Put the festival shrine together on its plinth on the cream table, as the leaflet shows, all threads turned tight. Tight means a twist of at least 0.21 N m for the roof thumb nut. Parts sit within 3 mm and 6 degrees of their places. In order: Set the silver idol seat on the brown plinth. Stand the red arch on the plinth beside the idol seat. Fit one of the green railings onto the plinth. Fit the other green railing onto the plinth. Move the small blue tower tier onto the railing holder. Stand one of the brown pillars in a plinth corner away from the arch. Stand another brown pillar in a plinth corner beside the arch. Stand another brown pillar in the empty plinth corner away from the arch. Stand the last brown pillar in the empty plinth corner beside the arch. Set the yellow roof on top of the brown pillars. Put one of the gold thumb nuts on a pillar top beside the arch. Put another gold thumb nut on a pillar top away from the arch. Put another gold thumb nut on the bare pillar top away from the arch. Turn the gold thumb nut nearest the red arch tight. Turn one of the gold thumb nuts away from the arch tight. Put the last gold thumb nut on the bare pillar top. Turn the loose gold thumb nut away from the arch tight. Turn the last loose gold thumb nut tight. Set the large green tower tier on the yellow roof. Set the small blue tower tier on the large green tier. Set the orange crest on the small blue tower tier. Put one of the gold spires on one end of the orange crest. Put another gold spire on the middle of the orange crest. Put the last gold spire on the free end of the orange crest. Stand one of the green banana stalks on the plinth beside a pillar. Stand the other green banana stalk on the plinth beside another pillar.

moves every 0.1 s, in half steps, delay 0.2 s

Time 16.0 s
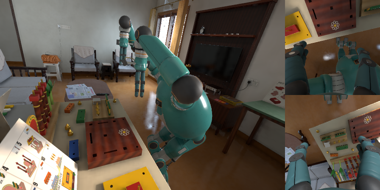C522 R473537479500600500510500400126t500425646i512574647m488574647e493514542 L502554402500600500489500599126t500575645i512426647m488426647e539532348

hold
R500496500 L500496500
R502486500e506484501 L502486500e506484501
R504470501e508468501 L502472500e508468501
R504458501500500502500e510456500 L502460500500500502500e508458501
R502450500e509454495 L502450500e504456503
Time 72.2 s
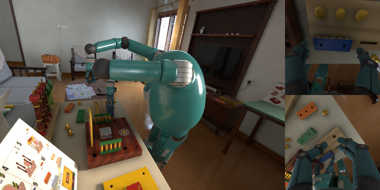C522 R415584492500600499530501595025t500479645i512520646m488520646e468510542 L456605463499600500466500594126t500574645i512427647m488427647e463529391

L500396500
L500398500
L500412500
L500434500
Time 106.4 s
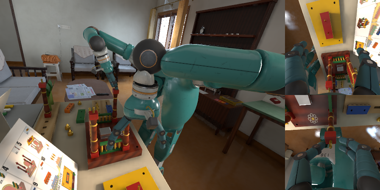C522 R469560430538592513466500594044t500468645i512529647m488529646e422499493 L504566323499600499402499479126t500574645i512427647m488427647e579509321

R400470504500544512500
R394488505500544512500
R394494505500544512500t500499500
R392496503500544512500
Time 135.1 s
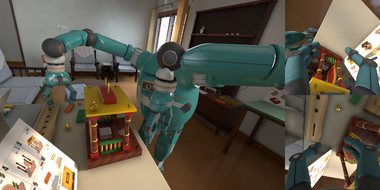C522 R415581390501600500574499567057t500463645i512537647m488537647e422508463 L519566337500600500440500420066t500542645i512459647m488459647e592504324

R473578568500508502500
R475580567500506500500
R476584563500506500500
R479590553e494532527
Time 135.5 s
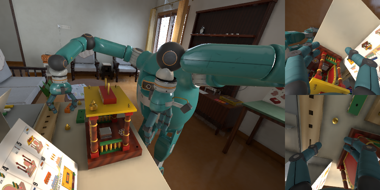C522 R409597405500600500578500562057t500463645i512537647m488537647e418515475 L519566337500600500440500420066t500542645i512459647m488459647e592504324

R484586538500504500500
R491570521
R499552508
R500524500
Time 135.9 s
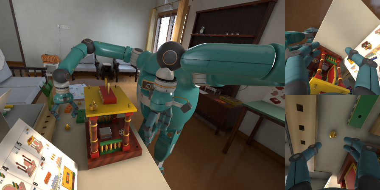C522 R406617414501600500580499560057t500463645i512537647m488537647e416522479 L519566337500600500440500420066t500542645i512459647m488459647e592504324

R500508500
hold
hold
hold
hold
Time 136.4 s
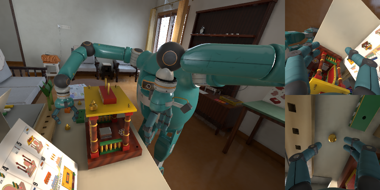C522 R406619414500600500580500560057t500463645i512537647m488537647e416524478 L519566337500600500440500420066t500542645i512459647m488459647e592503324

R500500500
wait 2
R498516498t500505501i500495500m500495500
R496532497
R498540498i500495500m500495500
R498536500t500505500i500495500m500495500
R498532500t500506500i500495500m500495500
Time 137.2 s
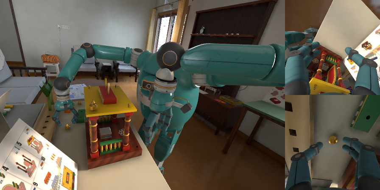C522 R405625413501600500580499560048t500467646i512532647m488532647e416527476 L519566337500600500440500420066t500542645i512459647m488459647e592504324

R500530500t500506500i500495500m500495500
Rt500506500i500495500m500495500
R500506500t500506500i500495500m500495500
Rt500506500i500495500m500495500
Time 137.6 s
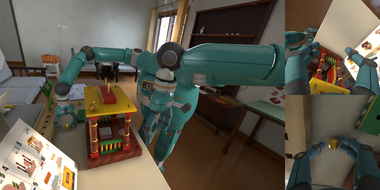C522 R405630414500600500580499560037t500473646i512527647m488527647e417531475 L519566337500600500440500420066t500542645i512459647m488459647e592504324

Rt500506500i500495500m500495500
Rt500506500i500495500m500495500
Rt500506500i500495500m500495500
Rt500506500i500495500m500495500
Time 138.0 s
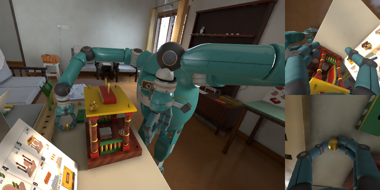C522 R405630413500600500580500560023t500481646i512521647m488521647e417531475 L519566337500600500440500420066t500542645i512459647m488459647e592504324

Rt500502500i500499500m500499500
Rt500510496i500493498m500493498
Rt500518491i500487495m500486495
Rt500524487i500481492m500481492
Rt500522489
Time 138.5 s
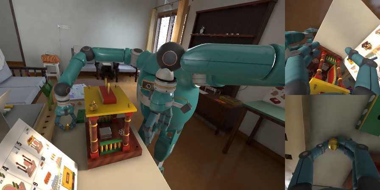C522 R405630414500600500580500560019t500484645i512520647m488520647e417531475 L519566337500600500440500420066t500542645i512459647m488459647e592504324

R500494500t500522489i500481492m500480492
R503470496i500481493
R506440491500496500500m500481493
R512416476500494500500
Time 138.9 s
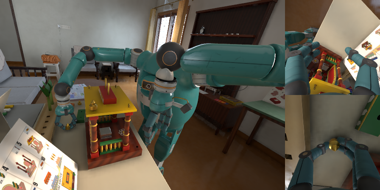C522 R405628413500600500580499560018t500485645i512519646m488520646e416530476 L519566337500600500440500420066t500542645i512459647m488459647e592504324

R522408463500492500500e504448488
R528408452500490500500
R531412446500488500500
R534414443500488500500
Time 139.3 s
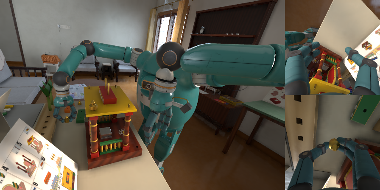C522 R409609406500600500576500564018t500485645i512519646m488520646e417520474 L519566337500600500440500420066t500542645i512459647m488459647e592504324

R534416443500486500500
R534416441500484500500
R534416439500482500500
R534416441502480500500
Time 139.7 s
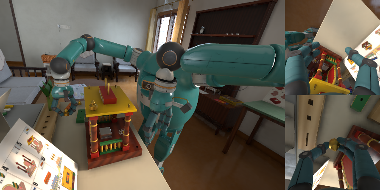C522 R417591394500600500569500572018t500485645i512519646m488520646e420512466 L519566337500600500440500420066t500542645i512459647m488459647e592504324

R534416443502480498500
R536418443500478498500
R542416442498476500500
R547418447500476502500e536462451
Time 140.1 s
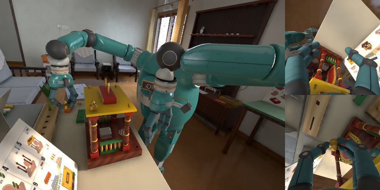C522 R425570379501600500555499583018t500485645i512519646m488520646e425506455 L519566337500600500440500420066t500542645i512459647m488459647e592504324

R555422450500476500500e540462452
R566428456500478500500
R577434464500478500500
R587446478500480500500
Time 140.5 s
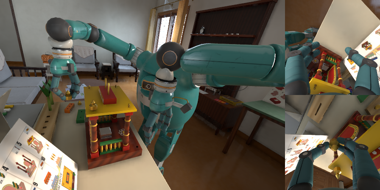C522 R438554369500600500540500592018t500485645i512519646m488520646e434498445 L519566337500600500440500420066t500542645i512459647m488459647e592504324

R595456487500480500500
R600470498500482500500
R604482509500484500500
R605490517500486500500
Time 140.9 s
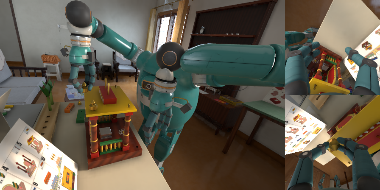C522 R459546367500600500527500596018t500485645i512519646m488520646e440492440 L519566337500600500440500420066t500542645i512459647m488459647e592504324

R604496519500486500500t500521490m500480492
R604504521500488498500
R602512521500490498500
R586530518500492498500e521494481
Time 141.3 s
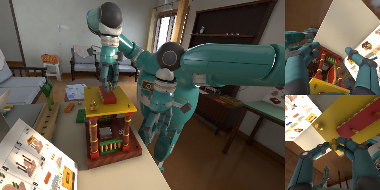C522 R479545371500600500518500598018t500485645i512519646m488520646e445488437 L519566337500600500440500420066t500542645i512459647m488459647e592504324

R565546513500494500500
R533546507500496500500
R512534502
R500522500
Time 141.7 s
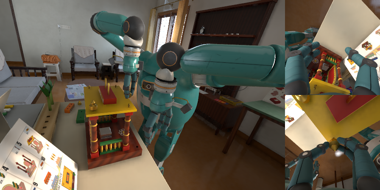C522 R493554374499600500513500599018t500485645i512519646m488520646e448489433 L519566337500600500440500420066t500542645i512459647m488459647e592504324

hold
hold
R500500500
hold
hold
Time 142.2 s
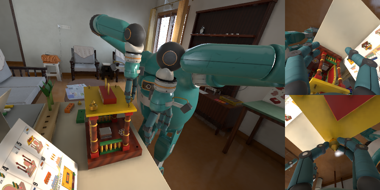C522 R493556374500600500513500599018t500485645i512519646m488520646e448490433 L519566337500600500440500420066t500542645i512459647m488459647e592504324

hold
R500502498504500499500
R502506498508500499500
R502510498
R502510500
R500510500
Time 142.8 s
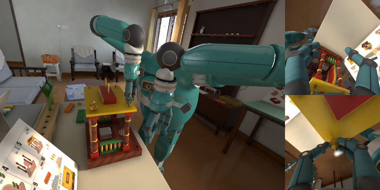C522 R494558374500600504513496599018t500485645i512519646m488520646e449491431 L519566336500600500440500420066t500542645i512459647m488459647e592504324

R500512500
R500514500
R500516500502500500500
R500510500
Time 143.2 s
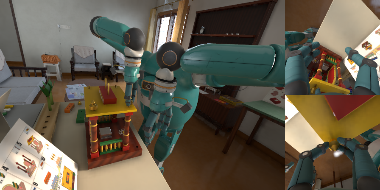C522 R494560374500600504513496599018t500485645i512519646m488520646e449493431 L519566337500600500440500420066t500542645i512459647m488459647e592504324

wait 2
Rt500511496i500490497m500490497
Rt500501500i500499500m500499500
R500500500t500499500i500501500m500501500
R500496500t500498500i500503500m500503500
R500482500t500497500i500504500m500504500
R500466500t500490500i500508500m500508500
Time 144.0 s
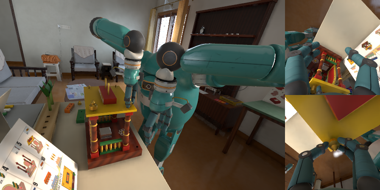C522 R494561374500600504513496599022t500482646i512521647m488522647e449493430 L519566337500600500440500420066t500542645i512459647m488459647e592504324

R500452500t500489500
R500448500t500492500i500504500m500504500
R500450500
R500460500m500499500
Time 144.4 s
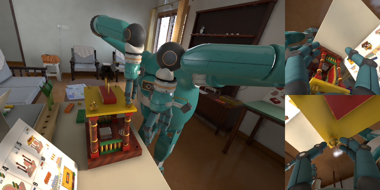C522 R494552374500600504513496599039t500472646i512528647m488529647e450489432 L519566337500600500440500420066t500542645i512459647m488459647e592504324

R500478500
hold
hold
hold
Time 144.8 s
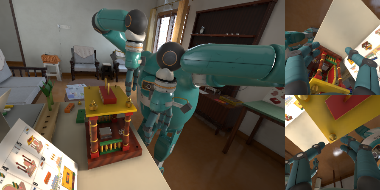C522 R494546374500600504513496599040t500471646i512528647m488528647e451487432 L519566337500600500440500420066t500542645i512459647m488459647e592504324

B499502496
B496507485
B491515469
B487523454
B485529443
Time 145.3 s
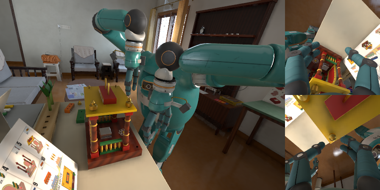C522 R493546375501600504517496598040t500471646i512528647m488528647e453487436 L516566337500600500436500423066t500542645i512459647m488459647e590504321

B483533436
B483533435
B484531437
B486527445
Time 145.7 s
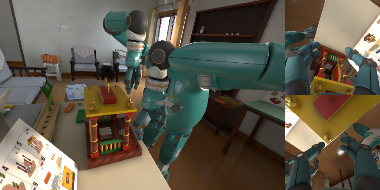C522 R495546379501600504533496594040t500471646i512528647m488528647e466487447 L512566338500600500425500434066t500542645i512459647m488459647e579504309

B488522456
B492515471
B497506487
hold
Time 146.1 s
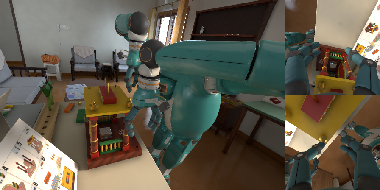C522 R497546383502600504547496588040t500471646i512528647m488528647e477487453 L507566340500600500415500447066t500542645i512459647m488459647e571504301

hold
hold
hold
hold
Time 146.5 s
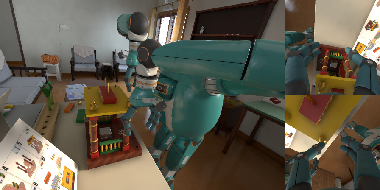C522 R496546384502600504548496588040t500471646i512528647m488528647e477487454 L506566340500600500415500447066t500542645i512459647m488459647e570504301

hold
hold
hold
hold
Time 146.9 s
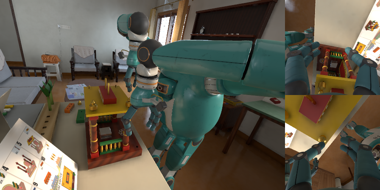C522 R496546384502600504548496588040t500471646i512528647m488528647e477487454 L506566340500600500415500447066t500542645i512459647m488459647e570504301

R491500529500498500500t500497500i500502500m500503500
R482502562500496500500t500491500i500509500m500509500
R473502589500494500500t500491500
R469502602500494500500
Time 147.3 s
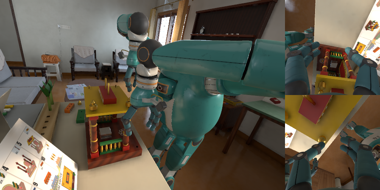C522 R494546390501600504547496588045t500469646i512530647m488530647e475487460 L506566340500600500415500447066t500542645i512459647m488459647e570504301

R468502606500494500500
R468504606500492500500
R468506606500490500500
R471508605500488500500e500510609
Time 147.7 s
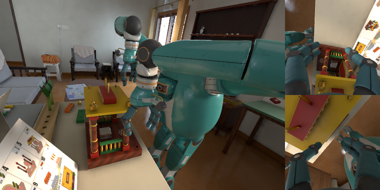C522 R489547409501600503543497590057t500462646i512537647m488536647e469488483 L506566340500600500415500447066t500542645i512459647m488459647e570504301

R471512605502488498500e509510607
R469518604502486498500
R469526602500486500500
R471530601500484500500
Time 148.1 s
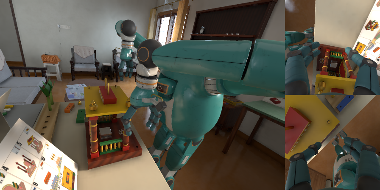C522 R481550435501600503533497594057t500462646i512537647m488536647e470491507 L506566340500600500415500447066t500542645i512459647m488459647e570504301

R472538597500484500500
R472544597500482500500
R473550593500482500500
R473556591500482500500
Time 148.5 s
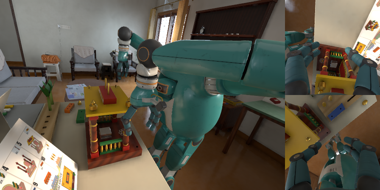C522 R475558456501600502521498598057t500462646i512537647m488536647e477499530 L506566340500600500415500447066t500542645i512459647m488459647e570504301

R474562587500484500500
R474564585500484500500
R474568583500484500500
R477570581500484502500
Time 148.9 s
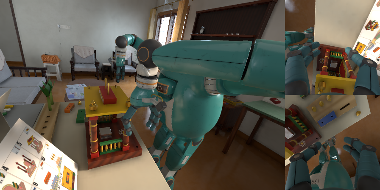C522 R470569473501600501511499599057t500462646i512537647m488536647e489505546 L506566340500600500415500447066t500542645i512459647m488459647e570504301

R477570581500486502500
R477570579500488500500
R475570579500488500500
R475570579500490502500
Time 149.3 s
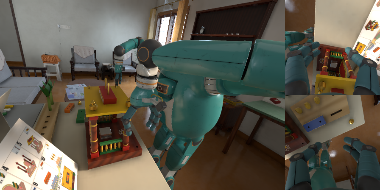C522 R465584491500600501499499600058t500462646i512537647m488536647e500507554 L506566340500600500415500447066t500542645i512459647m488459647e570504301

R477574579500492502500
R480576574500492500500
R482582560500494500500
R486584546500494500500
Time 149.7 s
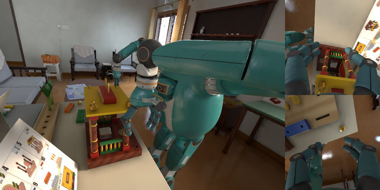C522 R459600508500600500492500600058t500462646i512537647m488536647e504508557 L506566340500600500415500447066t500542645i512459647m488459647e570504301

R492572527
R496550510500498502500
R500524500
R500508500
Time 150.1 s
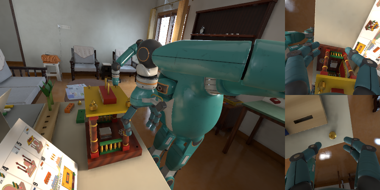C522 R457616516501600500488500599058t500462646i512537647m488536647e499512556 L506566340500600500415500447066t500542645i512459647m488459647e570504301

R500502500
hold
hold
hold
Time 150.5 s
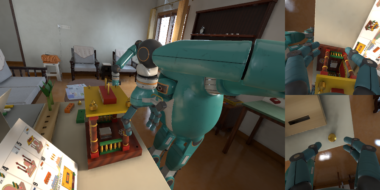C522 R457618516500600500488500599058t500462646i512537647m488536647e499513555 L506566340500600500415500447066t500542645i512459647m488459647e570504301

hold
R499516496t500505500i500495500m500495500
R499532496
R499538496t500505500i500495500m500495500
R498536498t500505500i500495500m500495500
R500534498t500505500i500495500m500495500
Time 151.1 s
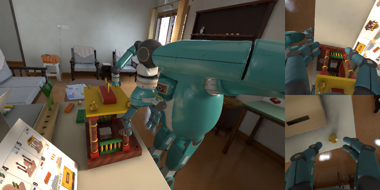C522 R457623516500600500488500599050t500466646i512533647m488533647e496515554 L506566340500600500415500447066t500542645i512459647m488459647e570504301

R500530500t500505500i500494500m500494500
R500516500t500506500i500494500m500494500
Rt500506500i500494500m500494500
R500500500t500506500i500494500m500494500
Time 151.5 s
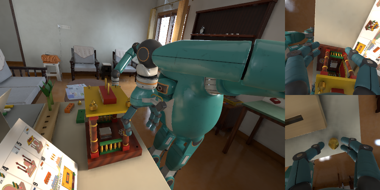C522 R457630515501600500488500599039t500471646i512528647m488527647e493519553 L506566340500600500415500447066t500542645i512459647m488459647e570504301

R500500500t500506500i500494500m500494500
Rt500506500i500494500m500494500
Rt500506500i500494500m500494500
Rt500506500i500494500m500499500
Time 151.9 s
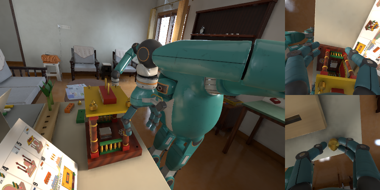C522 R457630515500600500488500599024t500479646i512520647m488520647e493519553 L506566340500600500415500447066t500542645i512459647m488459647e570504301

Rt500505499i500496499m500496499
Rt500513494i500490496m500489496
Rt500520490i500484493m500482493
Rt500517492i500487494m500485494
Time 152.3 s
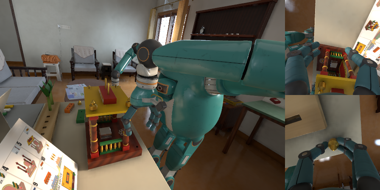C522 R457630515500600500488500599020t500482646i512518647m488519647e493519553 L506566340500600500415500447066t500542645i512459647m488459647e570504301

Ri500486495m500485495
R500494500500498500500 L498498502500496500500t500496500i500504500m500504500
R501470494500486500500 L480488509500480500500t500495500i500505500m500505500
R502442486500470500500 L458474520500462500500t500495500i500505500m500505500
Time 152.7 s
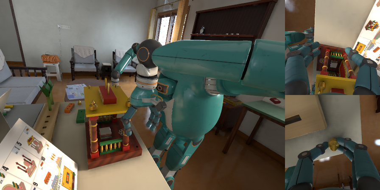C522 R457629515500600500487500599018t500483645i512518647m488518647e493518553 L506565340500600500417500445063t500541645i512460647m488461647e570504301

R505422468500452500500 L441462529500446500500t500495500i500505500m500505500
R510416449500440498500t500519492i500484494m500483494 L432456533500434500500t500495500i500505500m500505500
R513418433500434498500t500521491i500483494m500482493 L427454535500430500500t500495500i500505500m500505500
R515424423500432500500t500523489i500481492m500480492 L425452534500428500500t500495499i500504499m500504499
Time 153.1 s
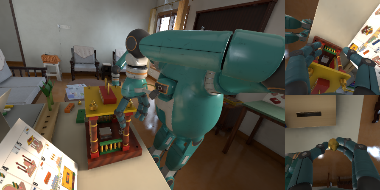C522 R458612507500600500451500587018t500483645i512518647m488518647e498513555 L492557346500600500447500415051t500535645i512466647m488466647e558501305

R515428421500432500500 L425452534498428500500t500498500i500502500m500502500e431470548
R515428419500432498500 L425454534498430500500t500494499i500505499m500505499e434466554
R515430419500432498500 L425456536500430502500t500500501i500500501m500500501
R515430419500434498500 L425462534500430502500
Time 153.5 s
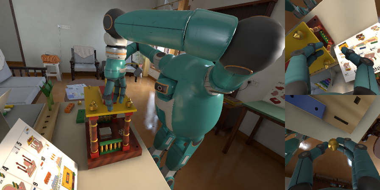C522 R461598492500600500418500557018t500483645i512517646m488518647e494511552 L478548353500600500490500400044t500531645i512469646m488469646e542495316

R515430419500434500500e457490465 L430484531500432502500t500503501
R515430419498434500500e456486456 L441510527500440502500m500499500
R515430419500432498500 L465528517500460500500
R515428419500432498500 L487530506500480502500
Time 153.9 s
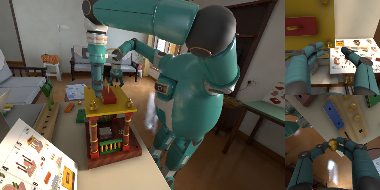C522 R465581472500600500400500504018t500483645i512517646m488518647e485510544 L463545360500600500542500409046t500532646i512469647m488469647e530493327

R515432419500434498500 L500526500
R515428419500434500500 L502510498
R515428419500434500500e459476430
R515430419498432498500e464472423
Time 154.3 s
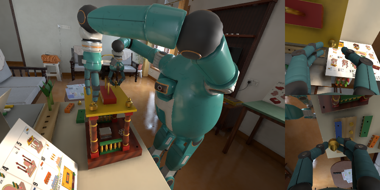C522 R468566455500600501410500456018t500483645i512517646m488518647e475507531 L462549360499600499547500412046t500532646i512469647m488469647e529495327

R516430417500432498500
R515436419500434500500
R514464425500438500500
R513494435498444500500
